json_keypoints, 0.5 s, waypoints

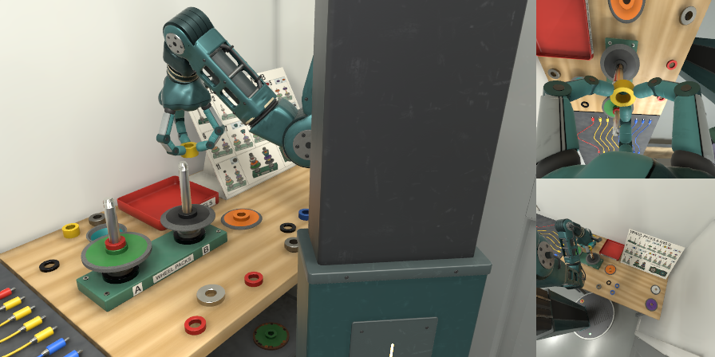R 218 292 222, 0 -1 -100, -94 -35 0, 30, tips 0 -27 136, 18 10 135, -19 11 136. Base. Camera -628 198 541, 91 -6 -41, -7 -100 -1
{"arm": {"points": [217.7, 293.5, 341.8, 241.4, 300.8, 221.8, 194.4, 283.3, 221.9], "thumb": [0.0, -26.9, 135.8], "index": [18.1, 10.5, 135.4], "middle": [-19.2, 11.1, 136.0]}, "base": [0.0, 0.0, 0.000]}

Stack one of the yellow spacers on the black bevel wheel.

{"arm": {"points": [220.7, 308.9, 338.2, 237.4, 315.6, 218.3, 204.6, 301.9, 218.2], "thumb": [0.0, -19.3, 131.8], "index": [7.9, 5.1, 129.1], "middle": [-7.6, 4.3, 128.5]}, "base": [0.2, 0.0, 0.000]}
